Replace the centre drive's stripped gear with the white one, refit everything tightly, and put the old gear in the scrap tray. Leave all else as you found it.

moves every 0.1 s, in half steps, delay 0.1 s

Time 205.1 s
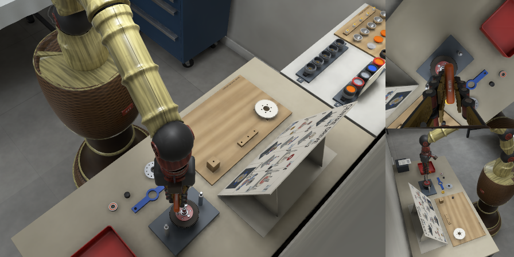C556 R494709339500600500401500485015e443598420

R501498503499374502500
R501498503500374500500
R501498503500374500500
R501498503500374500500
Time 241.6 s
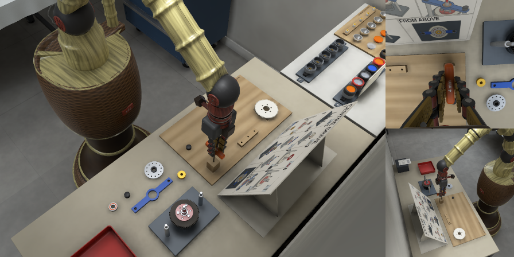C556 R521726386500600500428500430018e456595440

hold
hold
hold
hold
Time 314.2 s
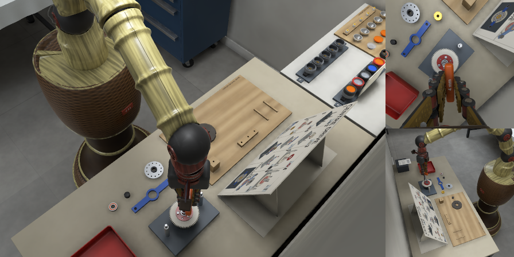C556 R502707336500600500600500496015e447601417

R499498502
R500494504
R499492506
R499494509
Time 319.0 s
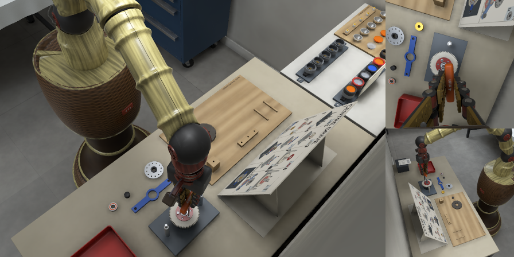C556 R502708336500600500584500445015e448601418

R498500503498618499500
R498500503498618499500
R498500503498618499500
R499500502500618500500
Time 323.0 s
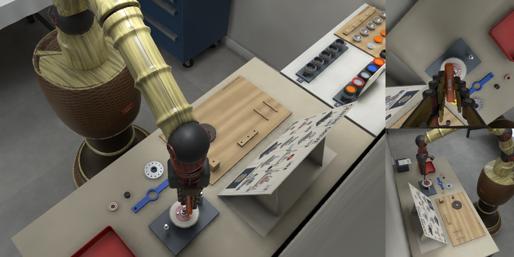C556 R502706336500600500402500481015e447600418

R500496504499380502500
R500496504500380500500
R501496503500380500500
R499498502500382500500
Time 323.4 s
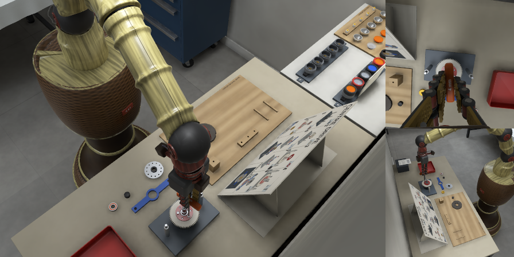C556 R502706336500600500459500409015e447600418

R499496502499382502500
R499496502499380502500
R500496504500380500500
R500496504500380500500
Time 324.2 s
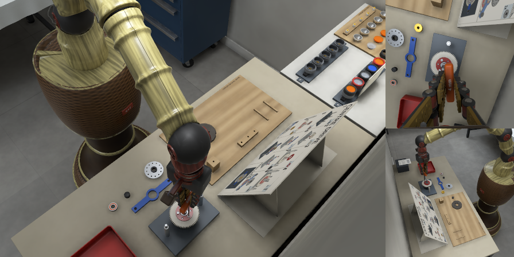C556 R502707336500600500592500460015e447601418

R500498504500440500500
R499502502500470500500
R499506502
hold
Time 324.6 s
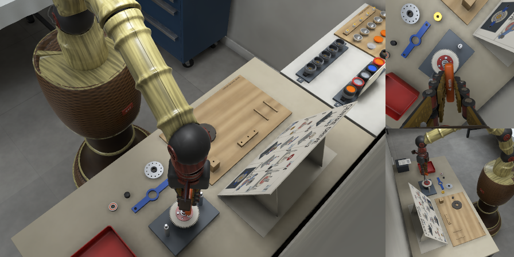C556 R502707336500600500600500496015e447601418

hold
R500500504500548500500
R500500504500598500500
R498500503500624500500
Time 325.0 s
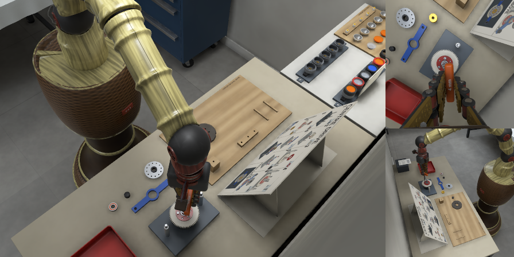C556 R502708336500600500594500465015e448601417

R498500503500628500500
R498500503500628500500
R498500503498628499500
R498500503498628499500
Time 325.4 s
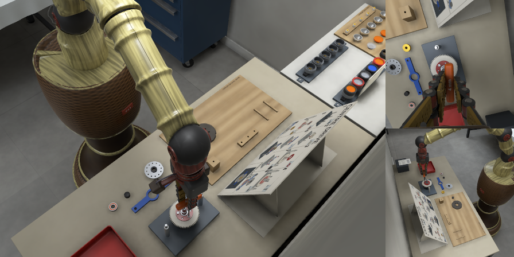C556 R502708336500600500543500410015e448601417

R498500503500628500500
R499500502500628500500
R499500502500626500500
R498500503498626499500
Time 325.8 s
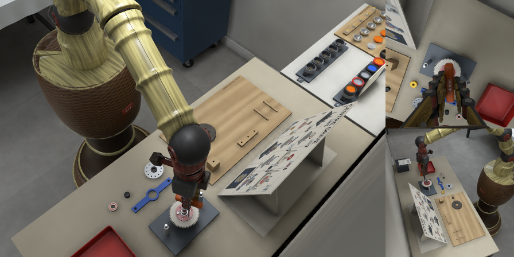C556 R502708336500600500457500410015e448601417

R498500503498628499500
R498500503498628499500
R499500502500628500500
R499500502500628500500
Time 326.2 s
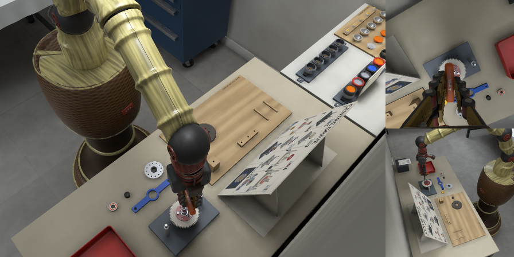C556 R502708336500600500403500476015e447601417

R498500503498628499500
R498500503497628501500
R498500503497628501500
R499500502500626500500
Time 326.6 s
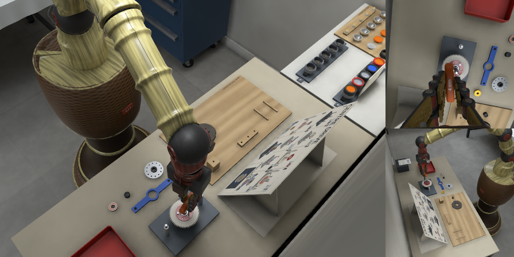C556 R502708336500600500421500561015e447601418

R498500503500626500500
R498500503500628500500
R498500503497628501500
R498500503500628500500
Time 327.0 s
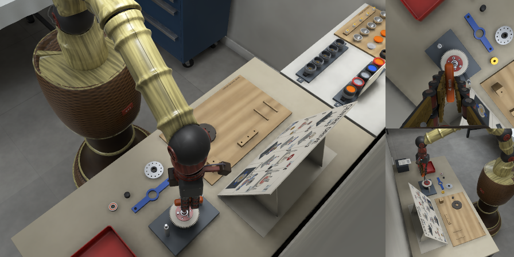C556 R502708336500600500497500600015e447601417

R498500503500620500500
R499500502500578500500
R500500504499532502500
hold
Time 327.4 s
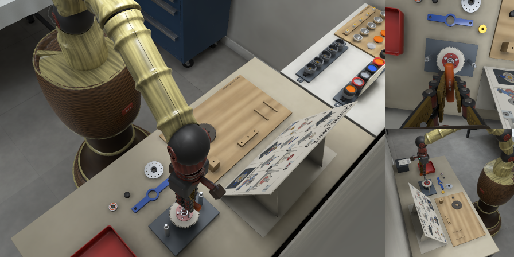C556 R502708336500600500559500581015e447601417

R498500503
R498498503
R498490503500492500500
R498484503500476500500
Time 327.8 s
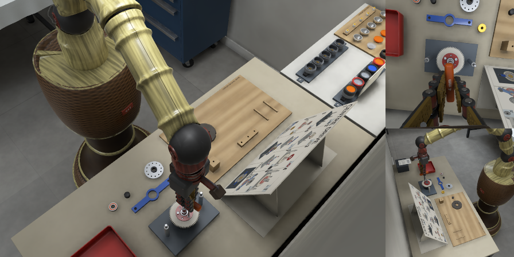C556 R502708336500600500559500581015e448601418

R498484503500438500500
R498490503500404500500
R498496503502384501500
R499496502502380501500
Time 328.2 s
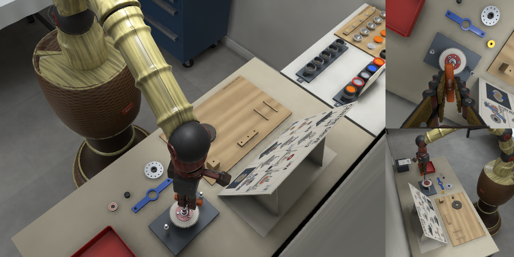C556 R502706336500600500504500600015e447600418

R499498502500380500500
R501496503500382500500
R500496504500382500500
R498496503500380500500
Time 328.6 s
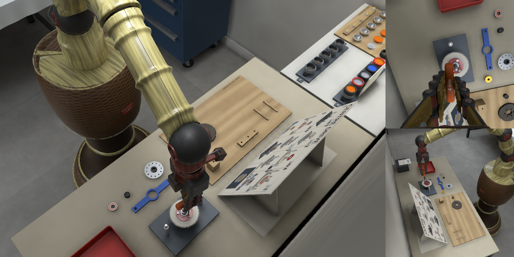C556 R502706336500600500436500576015e447600418

R498498503500380500500
R498496503500380500500
R498496503500380500500
R499496502500380500500
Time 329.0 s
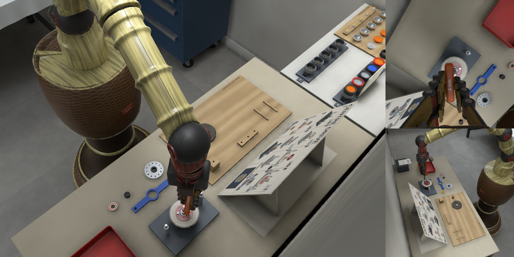C556 R502706336500600500400500491015e447600418

R499498502500382500500
R501498503499382502500
R500496504499380502500
R500496504500380500500
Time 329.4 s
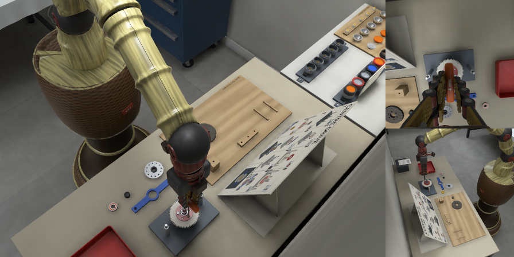C556 R502707336500600500440500420015e447600418

R499496502500380500500
R499496502500380500500
R499496502500380500500
R501496503500380500500
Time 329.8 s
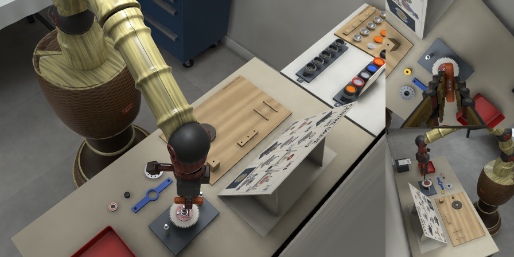C556 R502707336500600500510500401015e447600418

R499496502499380502500
R500496504499380502500
R500496504500382500500
R500498504500386500500
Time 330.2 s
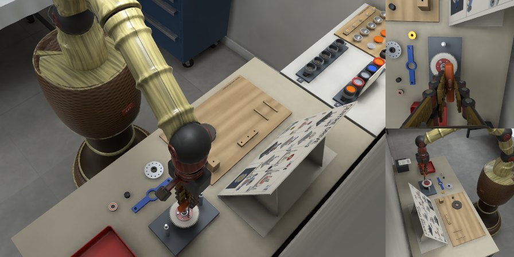C556 R502707336500600500581500442015e447601418

R499498502500410500500
R499498502500440500500
R499502502500470500500
R498504503
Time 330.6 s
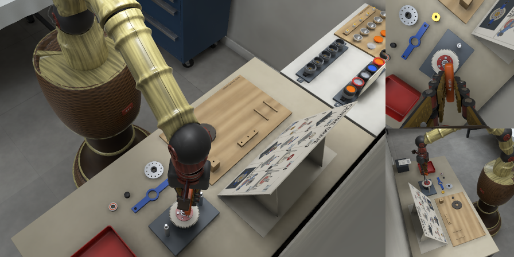C556 R502707336500600500600500494015e447601418

R500504504
hold
hold
hold
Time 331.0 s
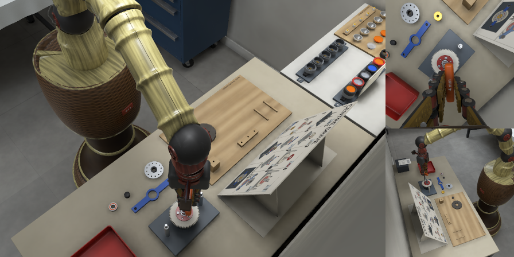C556 R502708336500600500600500496015e448601418

R498500503500548500500
R498498503498598499500
R498500503498624499500
R498500503500626500500
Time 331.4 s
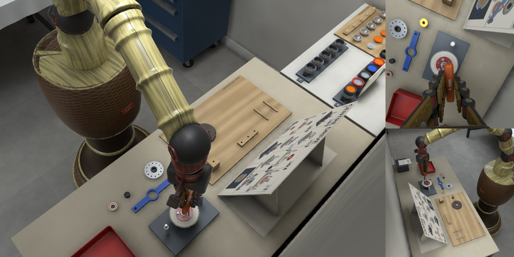C556 R502708336500600500584500445015e447601418

R499500502500626500500
R499498502500626500500
R498498503498626499500
R498498503498626499500
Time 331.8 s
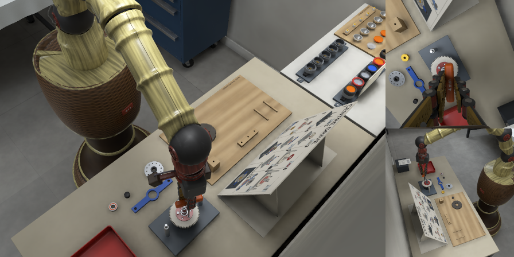C556 R502708336500600500521500402015e448601417

R498498503498626499500
R499498502500626500500
R499498502500626500500
R498498503498626499500
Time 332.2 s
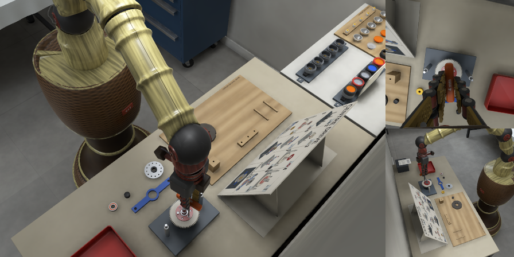C556 R502708336500600500438500422015e448601418

R498498503498626499500
R498498503498626499500
R499498502500626500500
R499498502500626500500
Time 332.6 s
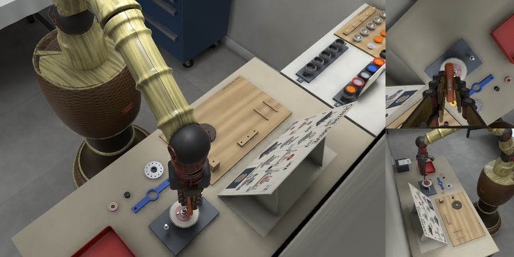C556 R502708336500600500400500500015e447601418

R499498502498624499500
R498498503498624499500
R498498503498626499500
R499498502500626500500
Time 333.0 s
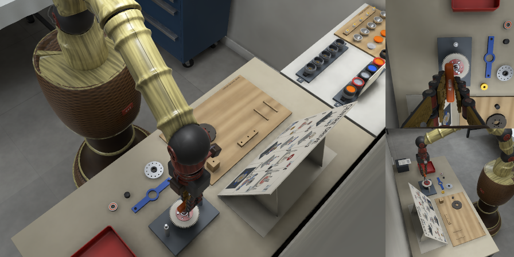C556 R502708336501600500445500583015e447601418

R499498502500626500500
R499498502500628500500
R498498503500628500500
R498498503500620500500
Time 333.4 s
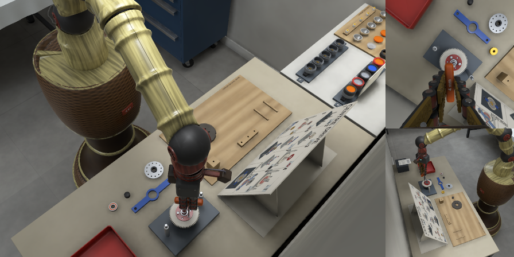C556 R502708336500600500518500598015e447601417

R498498503499580502500
hold
hold
R498498503500504500500
